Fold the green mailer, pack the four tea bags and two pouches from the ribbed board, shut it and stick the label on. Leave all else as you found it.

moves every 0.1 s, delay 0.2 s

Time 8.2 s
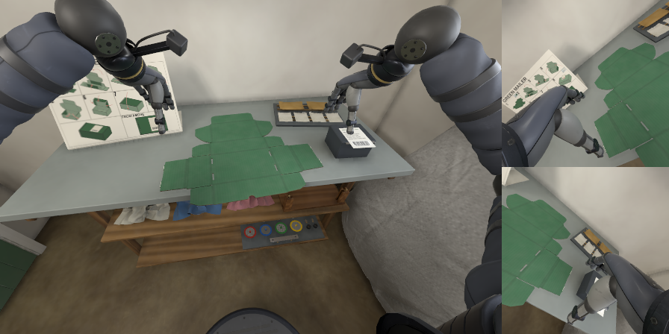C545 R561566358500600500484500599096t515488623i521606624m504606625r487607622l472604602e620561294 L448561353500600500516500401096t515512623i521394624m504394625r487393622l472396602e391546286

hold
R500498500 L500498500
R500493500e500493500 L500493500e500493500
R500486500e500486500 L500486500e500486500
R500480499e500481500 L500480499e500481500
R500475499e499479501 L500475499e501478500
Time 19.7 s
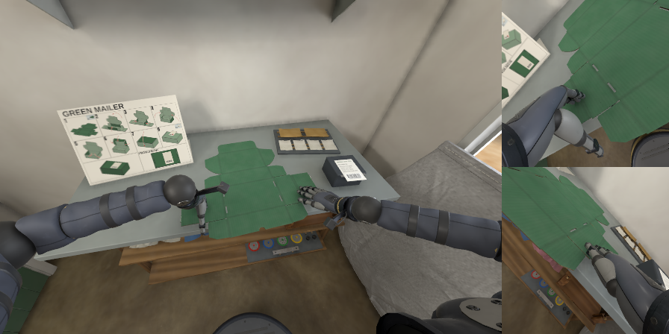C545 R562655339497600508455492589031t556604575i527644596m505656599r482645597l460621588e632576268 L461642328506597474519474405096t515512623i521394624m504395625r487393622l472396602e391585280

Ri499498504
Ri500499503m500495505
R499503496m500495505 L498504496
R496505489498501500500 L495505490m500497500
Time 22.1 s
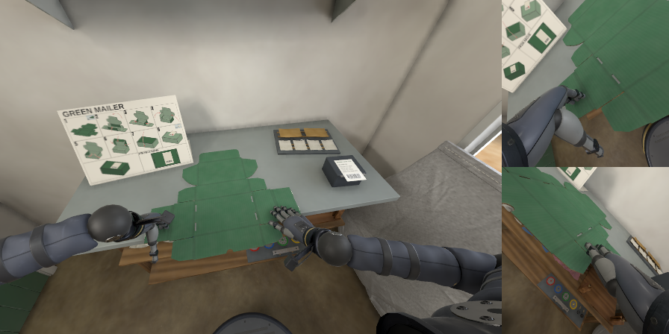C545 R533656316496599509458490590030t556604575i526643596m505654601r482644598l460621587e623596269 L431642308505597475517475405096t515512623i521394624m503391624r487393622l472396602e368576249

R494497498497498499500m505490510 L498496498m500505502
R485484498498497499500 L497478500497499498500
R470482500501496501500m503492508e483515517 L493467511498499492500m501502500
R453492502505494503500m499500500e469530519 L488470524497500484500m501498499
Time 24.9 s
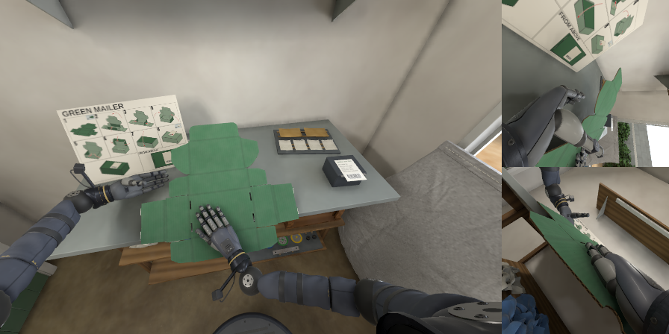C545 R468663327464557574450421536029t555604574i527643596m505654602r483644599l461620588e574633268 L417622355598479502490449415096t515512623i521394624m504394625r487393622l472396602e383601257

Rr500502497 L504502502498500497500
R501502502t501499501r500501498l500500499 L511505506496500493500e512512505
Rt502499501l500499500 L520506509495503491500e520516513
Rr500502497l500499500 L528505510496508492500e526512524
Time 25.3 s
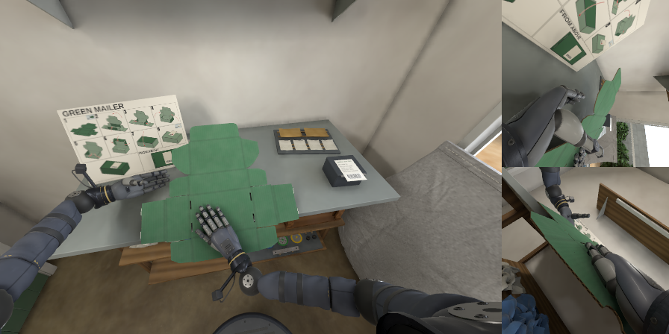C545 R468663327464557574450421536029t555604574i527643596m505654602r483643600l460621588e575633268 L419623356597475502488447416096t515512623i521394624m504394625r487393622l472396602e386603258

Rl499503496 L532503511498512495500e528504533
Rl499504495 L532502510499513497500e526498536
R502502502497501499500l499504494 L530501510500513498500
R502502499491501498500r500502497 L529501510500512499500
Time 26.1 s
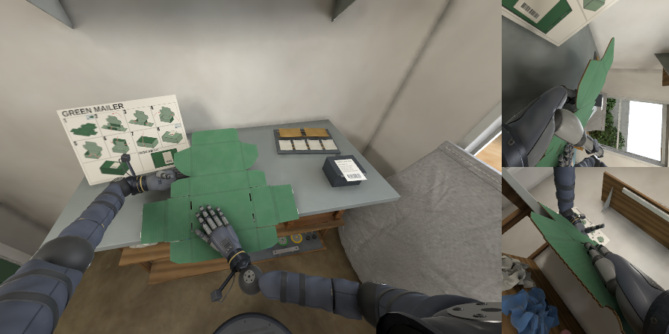C545 R469663325466570563448430549030t557603575i527643596m505654602r483644599l461621588e576633267 L441624362591464477460446426096t515512623i521393624m504394625r487393622l472396602e406602282

R502502495481500496500r498502496l499502497
R502503495481500496500r499502496 L500499501500500500500i501503501
R502501495481501494500t499501500i500501500m500499501r499501497l500501498 Li501504502
R500499495481501492500r498501496l500501498 Li502505502
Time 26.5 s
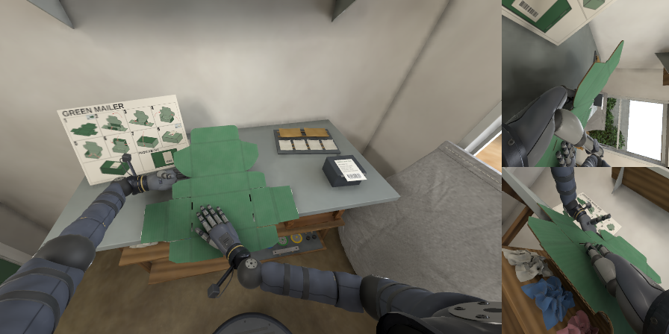C545 R469663321470584545445446564031t556603575i527644596m504655600r483647596l460623586e577631271 L441624362591465477460445426096t515512623i520391623m504394625r487393622l472396602e406602282

R497497495481501490500i500499502r498501496l499501498e488491526 L500497497504502500500
R496496495482501489500i501499501m500496505r498502495l499501498e483491526 L500494490510505502500i502505502
R497497495486501490500i501499501r499500497l500501497 L502492484514507504500
Rr501499502l500501497 L503492478517509506500
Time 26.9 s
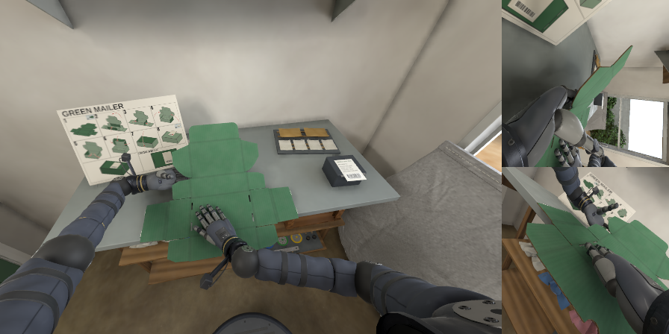C545 R469660319480594526443467575032t555604575i526646594m503658597r481649591l459623586e573628279 L441623360590468472459450424096t515512623i521393624m504393625r487393622l472396602e405602281

Ri501498503m502494507r501498505l500502497 L503493476518511508500
Ri501497503m503493508r501497506l500501498 L504494476518512510500i500504501
Ri501498502m503492509 L505497477518511510500
R500503499r501498503 L504499478518511510500
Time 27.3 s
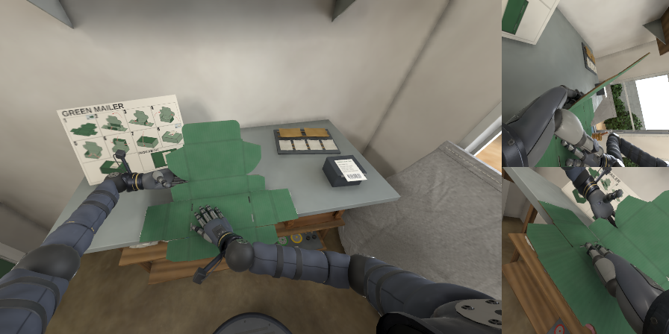C545 R469660318484596522442473577031t555604575i527645596m503656599r482647594l460622586e572628281 L442621350588488453452465420096t515512623i522395625m504393625r487393622l472396602e399602276

Ri500497503m502493507 L503502479517511510500e487495492
Ri499497503m502493507 L503505480517511510500i500501501m500502500
Rm502493508 L503510481517511510500
Rm502495506 L502515484517512511500i499500500
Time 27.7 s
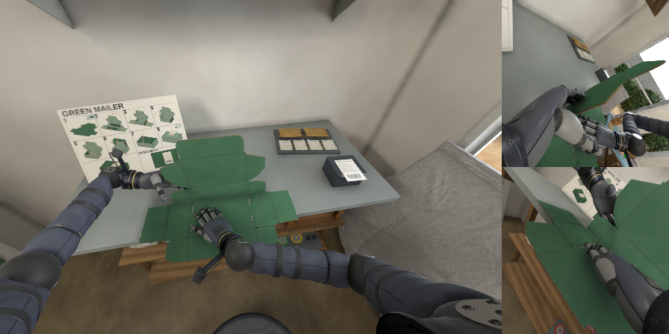C545 R468659318484596522442473577029t555604575i528643597m504653601r482645597l460622587e571628281 L443622340579516440444478420096t515512623i522396625m504393625r488393622l472396602e394601271

Ri499498502m502494507 L502517487517512511500i499500500
Ri499499501 L501517490517511511500i499499500
L501516492515509511500
Ri498500501 L501513493513508510500i499499500
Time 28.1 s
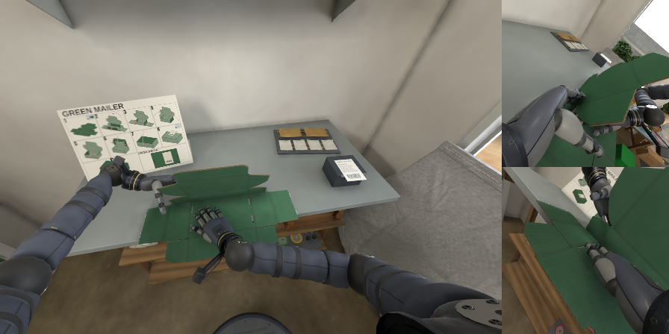C545 R468659318483596522442473577028t555604575i527642598m504653602r483645597l460622587e571628281 L443630334563544436433489426096t515512623i521395625m505393625r488393622l472396602e391601269

L501509494509506507500m499503501
Rm502495506 L500505497504503504500
Ri499500500 Li500499500m498503501
hold
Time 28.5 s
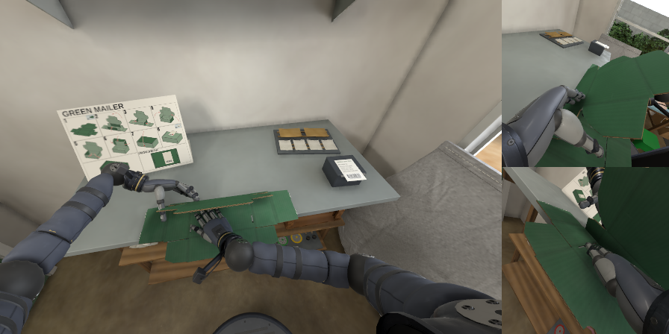C545 R468659318483596522442473577029t555604575i526643598m505653602r483645597l460622587e571628281 L443634332553559439428493431096t515512623i521395624m505393625r488393622l472396602e390600268

Rm501496505
Ri500500499 L500501499500501501500m498504501
Ri501500499m501495506 L499503497503503504500
Ri501500500m501494506 L499505496506504506500
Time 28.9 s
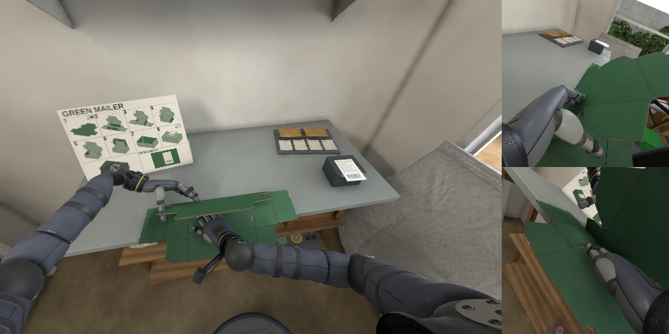C545 R468659318484596522442473577029t555604575i526643597m505654602r483645597l460622587e571628281 L443634332552560439428493431096t515512623i521395625m504393625r488393622l472396602e390600268

Rl500503497 L498505495507504506500
Rm500495505 L498505495504503505500m498505501
Rm500495505
Rm500494505 L499502500496499499500m497508502
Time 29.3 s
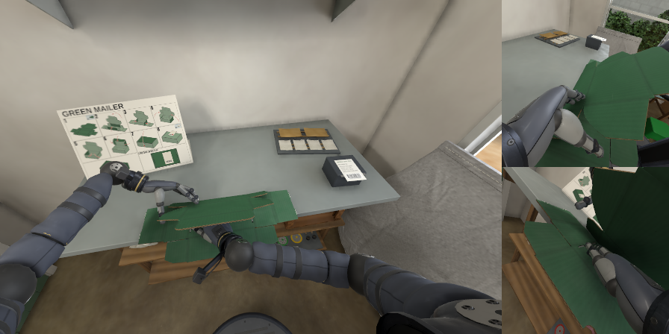C545 R468659318484596522442473577029t555604575i527643597m505654601r483645597l460624585e571628281 L442635330544570444425495434096t515512623i521395625m505390624r488393621l472396602e388600266

Rm500494506l500499500 L498499502490496495500m497509502
Rl500499501 L498495505485493491500m497510502
Rm499493507l500499501 L498491507483491489500
L498488508482490489500m500507501e505499507
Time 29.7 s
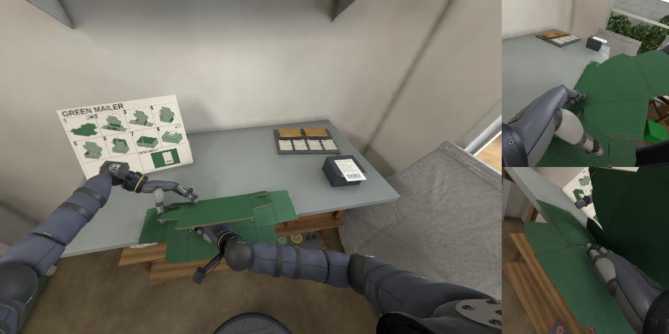C545 R468659318484596521442473577029t555604575i527644597m505654601r483645597l460623584e571628281 L442634331552560439428493431096t515512623i521395625m502393625r488393621l472396602e389600267

R501503499m499493507 L499485509482490489500e504499506
Rm499492508 L498484511482490489500e504500505
L498484513482490489500m501501500
L498485515482489489500m501500500
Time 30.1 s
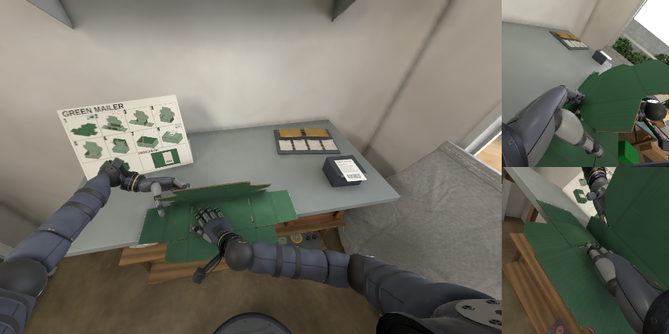C545 R468659318484596521442473577029t555604575i527643597m504653601r483645597l460623585e571628281 L442627335569534436437485424096t515512623i521396625m502399626r487393622l472396602e391601269

L498489517482489489500m502498500
L498494518483490490500m501498500
L498497518485491491500m501498500
L498499516487492493500m501498500
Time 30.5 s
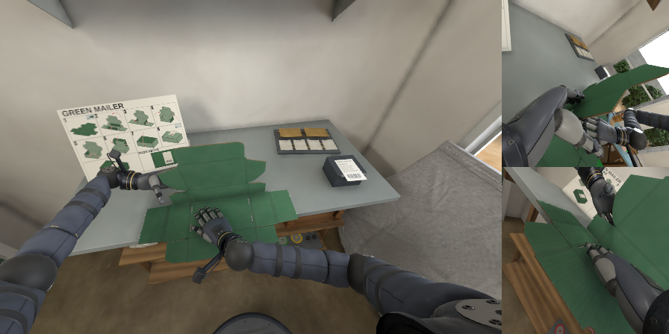C545 R468659318484596521441473577029t555604575i527643597m504653601r483645597l460623585e571628281 L442621342582505443446473420096t515512623i521396625m504397626r487393622l472396602e395601272

L498501515488492493500m500498499
R502493496m500492509 L498502515488493493500
R502475491497501499500 L498504514489494493500
R511464487498505504500m500494507 L495503510495492497500m500499500
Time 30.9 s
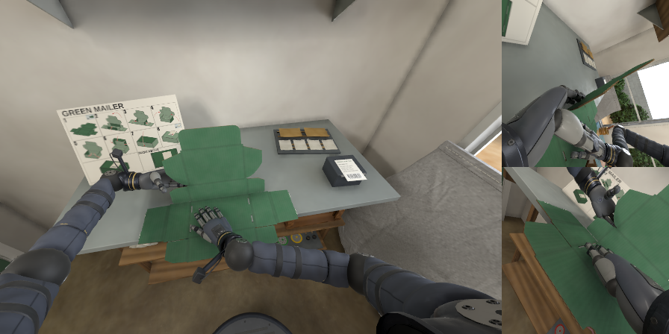C545 R469658317484596521441474577028t555604575i527643597m504651604r483645597l460623585e571628281 L441621349588486454452464420096t515512623i521396625m504394625r487393622l472396602e399602275

R527464486500510512500m500504496e525501484 L490503503503489504500
R539469486501515517500m500507493e540502472 L483503497510487509500
R542472486501516519500m500507493e542501465 L480504495513485511500
R541475487501516518500e539499463 L479507497514484512500
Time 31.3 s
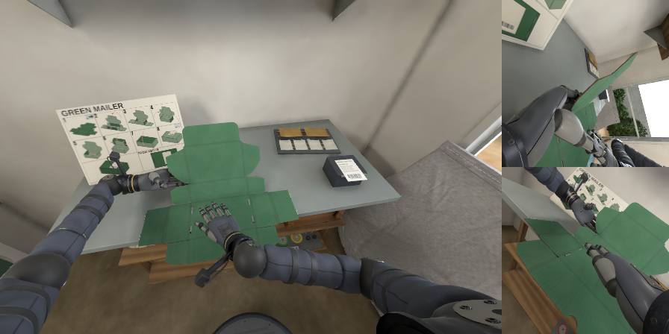C545 R478643312473593523457466584027t555604575i527643597m504650606r483645597l460623585e580628275 L437622352594489467466464413096t515512623i521396625m504393625r487393622l472396602e395604269

R537478489501514516500 L478510499514483512500
R526484493501510511500 L477511499514483512500e484503467
R512493497500505505500 L478512499514484512500e487503469
L479512500514485511500
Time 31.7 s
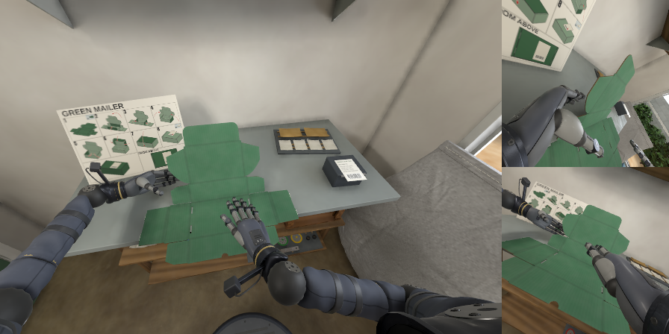C545 R492634307457585532483458589029t555604575i527643597m504654602r483645597l460623585e594627261 L428627352599511492494481402096t515512623i521396625m504393625r487393622l472396602e386606254

L481512500512486510500
R500500500 L486508500509489507500
L495504500504495503500
L500501500
